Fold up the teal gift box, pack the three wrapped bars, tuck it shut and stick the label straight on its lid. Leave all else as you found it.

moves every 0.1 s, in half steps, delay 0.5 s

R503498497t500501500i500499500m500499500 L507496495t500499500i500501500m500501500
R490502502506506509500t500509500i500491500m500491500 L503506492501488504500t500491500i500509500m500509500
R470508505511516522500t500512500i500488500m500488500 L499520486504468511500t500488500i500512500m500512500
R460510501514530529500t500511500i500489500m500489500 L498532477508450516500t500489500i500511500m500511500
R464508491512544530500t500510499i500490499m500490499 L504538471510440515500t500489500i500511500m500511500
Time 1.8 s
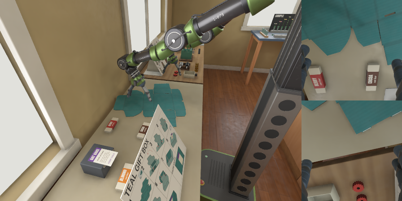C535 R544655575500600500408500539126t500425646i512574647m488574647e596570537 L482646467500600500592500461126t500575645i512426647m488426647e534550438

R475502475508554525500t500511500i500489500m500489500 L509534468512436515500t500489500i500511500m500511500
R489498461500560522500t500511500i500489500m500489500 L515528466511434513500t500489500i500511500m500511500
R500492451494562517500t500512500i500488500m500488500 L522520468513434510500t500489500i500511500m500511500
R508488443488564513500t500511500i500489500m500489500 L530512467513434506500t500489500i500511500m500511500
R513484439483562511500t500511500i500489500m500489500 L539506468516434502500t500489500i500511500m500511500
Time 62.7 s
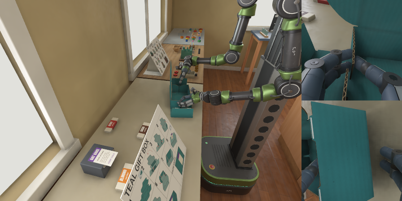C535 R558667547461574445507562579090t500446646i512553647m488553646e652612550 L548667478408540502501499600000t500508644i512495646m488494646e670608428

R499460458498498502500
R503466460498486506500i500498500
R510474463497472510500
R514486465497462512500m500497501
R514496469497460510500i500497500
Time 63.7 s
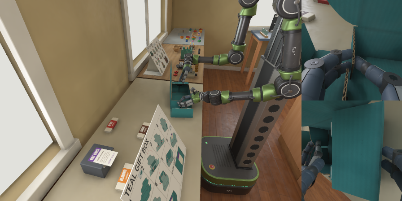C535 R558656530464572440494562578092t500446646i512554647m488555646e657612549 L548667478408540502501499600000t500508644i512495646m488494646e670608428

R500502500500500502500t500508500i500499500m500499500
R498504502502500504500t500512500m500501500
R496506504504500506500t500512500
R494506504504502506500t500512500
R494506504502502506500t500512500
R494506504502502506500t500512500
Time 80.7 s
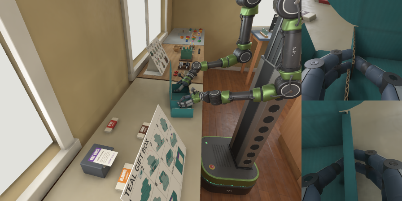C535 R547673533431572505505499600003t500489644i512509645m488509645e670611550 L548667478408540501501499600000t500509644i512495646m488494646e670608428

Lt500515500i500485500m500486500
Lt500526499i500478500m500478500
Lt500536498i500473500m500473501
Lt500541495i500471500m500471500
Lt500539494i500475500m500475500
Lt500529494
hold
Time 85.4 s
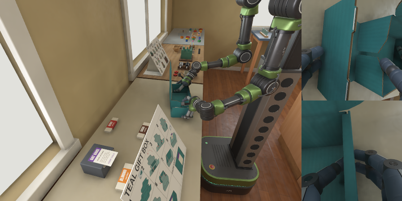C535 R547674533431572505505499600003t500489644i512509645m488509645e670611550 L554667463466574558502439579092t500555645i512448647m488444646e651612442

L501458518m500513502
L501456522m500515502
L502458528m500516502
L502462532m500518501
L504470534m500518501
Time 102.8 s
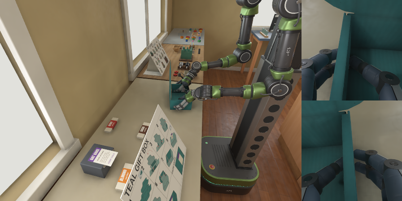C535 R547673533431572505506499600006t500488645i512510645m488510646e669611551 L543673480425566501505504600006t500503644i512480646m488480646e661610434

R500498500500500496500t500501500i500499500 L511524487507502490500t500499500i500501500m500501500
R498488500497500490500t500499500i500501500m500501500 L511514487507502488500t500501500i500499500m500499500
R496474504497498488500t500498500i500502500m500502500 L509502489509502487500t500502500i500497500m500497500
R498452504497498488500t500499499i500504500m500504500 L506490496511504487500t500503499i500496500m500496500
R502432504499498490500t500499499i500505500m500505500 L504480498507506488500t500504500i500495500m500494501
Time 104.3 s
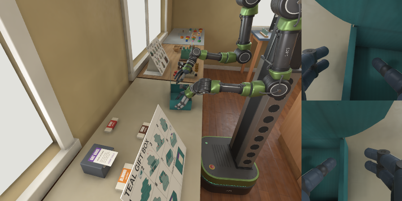C535 R550654537442582501502500600045t500466645i512528646m488528647e670611548 L544666478437578504506499600069t500541644i512455647m488455647e661611435

L495484362513446481500
L477488369511442481500
L439500398507438484500
L403512428505438486500
L375520458501440488500
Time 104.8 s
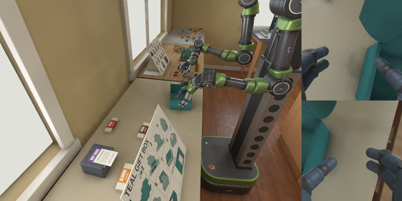C535 R564646558443581491484500599046t500467646i512531646m488531647e670611541 L546651461447585498486494599073t500545646i512455647m488455647e663610438

L362524475499442490500
L357526485499442492500
L357524489500444494500
L359524491500444494500
L365522491500448494500
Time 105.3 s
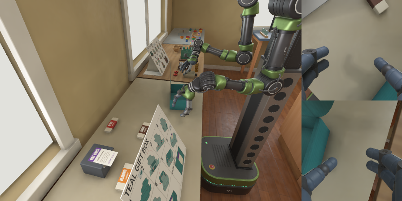C535 R565646558444582490483500599046t500468646i512531646m488531647e669611542 L538649436463592486446491583072t500545646i512456647m488456647e652612441

L385518493498456494500
L409514494498466496500
L446508498498480498500
hold
L496498500500498502500
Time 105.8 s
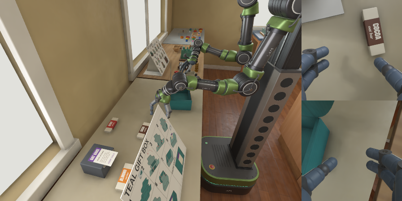C535 R565647558444582491483500599046t500468646i512531646m488531647e669611542 L511655431478594475417495556072t500545646i512456647m488456647e621610439

L502498502
hold
hold
L500516496500498500500t500495500i500505500m500505500
L497534492
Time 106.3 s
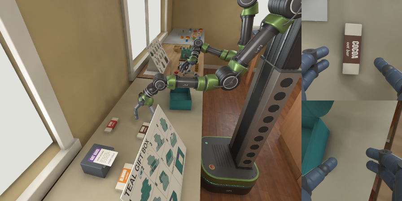C535 R565647558444582491483500599046t500468646i512531646m488531647e670611541 L490658429490595469405500531072t500545646i512456647m488456647e599602440

L497550488t500495500i500505500m500505500
L497554486500498500500t500495500i500505500m500505500
L497552486t500495500i500505500m500505500
L497546488t500495500i500505500m500505500
L499538492500500502500t500495500i500505500m500505500
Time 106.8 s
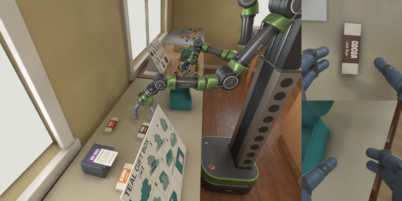C535 R565647558444582491483500599046t500468646i512531646m488531647e670611541 L490659429489595469405499531071t500544646i512456647m488456647e599602440

L500530494t500495500i500505500m500505500
L500522496t500495500i500505500m500505500
L502514496t500495500i500505500m500505500
L502508498t500495500i500506500m500505500
Lt500495500i500506500m500505500
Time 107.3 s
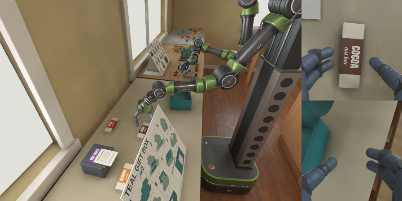C535 R565647558444582491483500599046t500468646i512531646m488531647e670611541 L489670427490595469404500530055t500537646i512464647m488464647e596600440

Lt500495500i500506500m500505500
Lt500499500i500501500m500505500
Lm500505500
Lt500495499i500505499m500503500
Lt500488496i500511497m500508498
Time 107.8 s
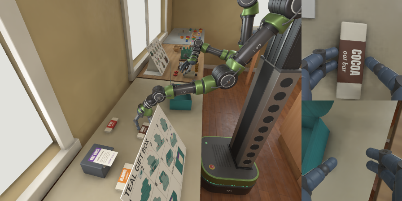C535 R565647558444582491483500599046t500468646i512531646m488531647e670611541 L489675426489595469404499530042t500529646i512471647m488470647e595599439

Lt500481494i500516496m500513497
Lt500481493i500517495m500515496
Lm500515496
hold
Li500518495
L504492502
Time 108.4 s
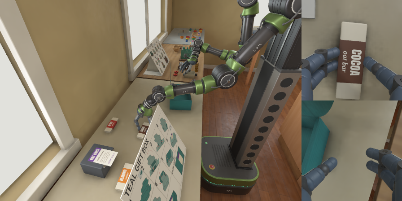C535 R565647558444582491483500599046t500468646i512531646m488531647e669611541 L489675426490595469405499530036t500526645i512473647m488472647e594599439

L504472502
L507442508t500485496i500516496m500513497
L509410515t500488497i500513496m500511497
L530400526500506500500i500514496
L562408534500516498500t500485496i500515496m500513497
L593426540502526498500t500483494i500516495m500514496
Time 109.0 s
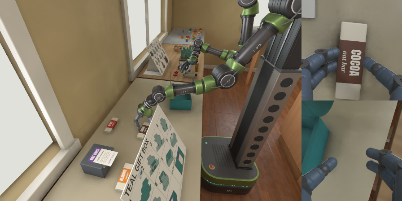C535 R565647558444582491483500599046t500468646i512531646m488531647e669611541 L489675426490595469404499530035t500525645i512473647m488473647e595599439

L615440543502534498500t500482494i500517495m500515496
L625450544504538498500
L629454544502538496500
L631456544502538496500
L631458546502538496500
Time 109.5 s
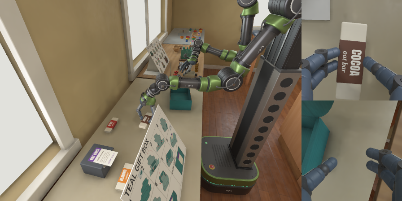C535 R565647558444582491483500599046t500468646i512531646m488531647e670611541 L495657430488595470406499535035t500526645i512473647m488473646e603603440

L631458544504540498500
L629458544504540496500
L629456544504540496500
L629456544504538496500
L622464556504540498500
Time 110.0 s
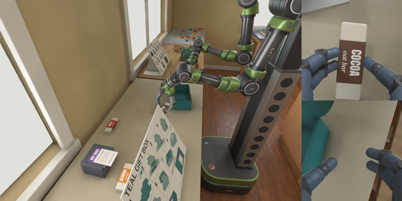C535 R565647558444582491483500599046t500468646i512531646m488531647e669611541 L521646440481595476419499559035t500525645i512473647m488473646e628611440

L609474573502544498500
L578492597502544500500
L542510616500542500500
L510526630500540502500
L495534635500540502500
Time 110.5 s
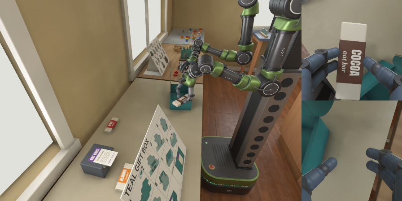C535 R565647558444582491483500599046t500468646i512531646m488531647e669611542 L549637450477596484440499580035t500525645i512473647m488473646e652612439

L487538637500538504500
L487538637500538504500
L487536635500538504500
L489536633500538504500
L490532619502534504500
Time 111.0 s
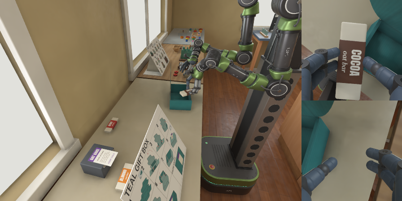C535 R565646558444582491483500599046t500468646i512531646m488531647e669611542 L561637473472596492467499595035t500525645i512473647m488473646e660611435

L492526599502528502500
L494518569502518502500
hold
L501504514
hold
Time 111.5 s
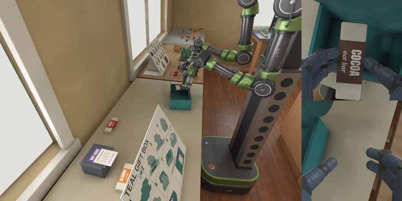C535 R565647558444582491483500599046t500468646i512531646m488531647e669611542 L558644499469595498492500600035t500525645i512473647m488473646e647612437

hold
hold
hold
hold
L502498498
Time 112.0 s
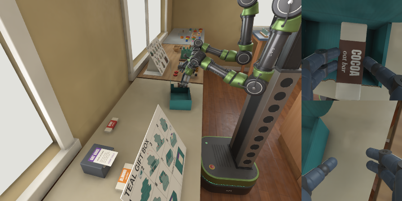C535 R565647558444582490483500599046t500468646i512531646m488531647e669611542 L557648513467595503505499600035t500525645i512473647m488473646e641612442

L502498496
hold
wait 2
L494514494500506500500
L483532489500510500500
L483556489500510500500
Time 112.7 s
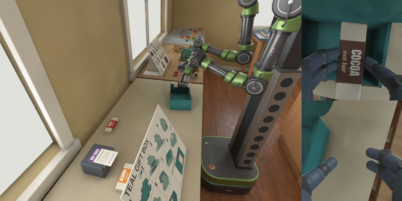C535 R565647558444582490483500599046t500468646i512531646m488531647e669611542 L556648513467595503505499600035t500525645i512473647m488473646e641612442

L487570491
L494576496
L498574498
L498568498
L498560498
L498548500
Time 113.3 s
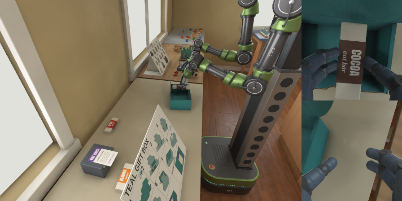C535 R565647558444582490483500599046t500468646i512531646m488531647e669611542 L554653512468595504509499600035t500525645i512473647m488473646e640612442

L500538500
hold
L502510498
hold
hold
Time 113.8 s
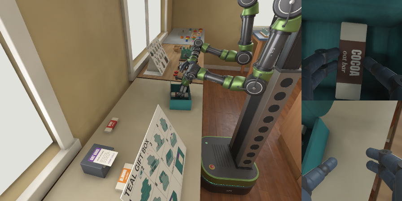C535 R565647558444582491483500599046t500468646i512531646m488531647e669611542 L553669511468595504511499599035t500525645i512473647m488473646e640612442

Lt500487497i500513497m500512497
Lt500496499i500505499m500504499
Lt500501500i500499500m500499500
Lt500502500i500498500m500498500
Lt500502500i500496500m500496500
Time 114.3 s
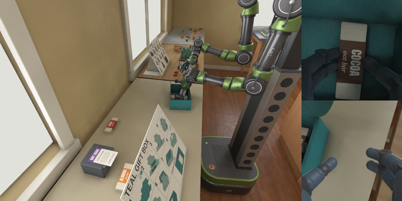C535 R565647558444582491483500599046t500468646i512531646m488531647e669611542 L552674511467594504511499599035t500525645i512473647m488473646e639612443

Lt500503500i500495500m500495500
Lt500507500i500494500m500492500
Lt500506500i500496500m500492501
Lt500504500m500492501
hold
hold
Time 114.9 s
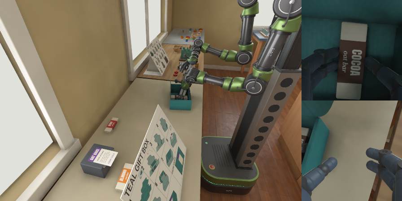C535 R565647558444582490483500599046t500468646i512531646m488531647e669611542 L552674511468595504511499599040t500529645i512471647m488472646e639612443

Lm500495500
Lm500496500
L502498500
L502496500
hold
Lm500502500
Lm500504500
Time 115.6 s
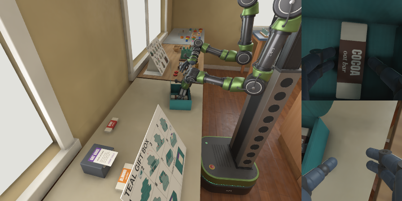C535 R565647558444582490483500599046t500468646i512531646m488531647e669611542 L552674511468595504510499599053t500535645i512466647m488464646e639612443

Lm500505500
Lm500503500
hold
L500488498t500509500i500491500m500492500
L500468498t500510500i500490500m500491500
L502446498
L506426500m500496500
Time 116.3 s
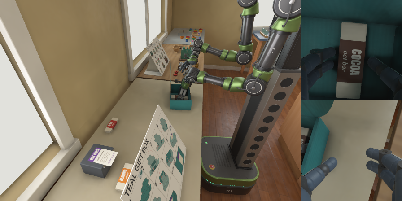C535 R565647558444582491483500599046t500468646i512531646m488531647e669611542 L553674511468595504510499599053t500535645i512466647m488464647e639612443

L510410495
L511398489500498500500
L506408462502492498500
L495436422504484498500
L487464387506476496500
